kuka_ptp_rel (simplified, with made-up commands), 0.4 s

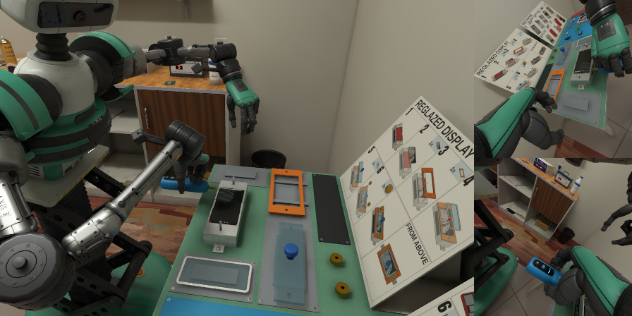R joints 63 42 -57 121 90 -77 -23, 363 -16 40, -15 0 -99, -6 100 1, 26, tips 15 26 124, 23 68 125, 6 68 124, -8 33 86, -21 39 94. L joints 90 74 -70 123 90 -61 3, 481 184 122, 1 0 -100, -70 71 -1, 42, tips 15 -18 124, 24 -75 125, 6 -76 125, -10 -40 66, -21 -39 60. Torso joints 170. Base. Camera 595 -656 513, -12 85 -51, 99 15 1

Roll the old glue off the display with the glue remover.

R: PTP_REL {A1 0.13, A2 -0.33, A3 -0.10, A4 -0.13, A5 -0.14, A6 -0.03, A7 0.20}
R: GRIP(11.3)
L: GRIP(42.7)
